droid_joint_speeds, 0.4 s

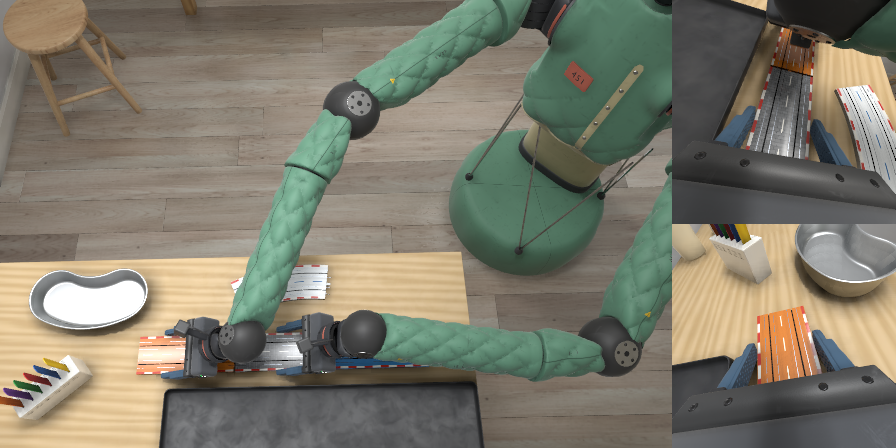R joints 94 12 -115 38 -125 65 87, 1207 -280 15, 58 -57 -58, -70 -71 0, 77. L joints 72 16 -65 74 59 -52 -171, 1040 -114 17, 56 -54 -63, -69 -72 0, 77. Torso joints 442. Camera 1105 113 1163, -28 -28 -92, -69 72 -1

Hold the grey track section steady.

[0.01, 0.01, 0.00, 0.03, -0.01, 0.01, 0.02, 0.39, 0.00, 0.00, 0.00, 0.00, -0.01, 0.00, 0.00, 0.39, 0.000]
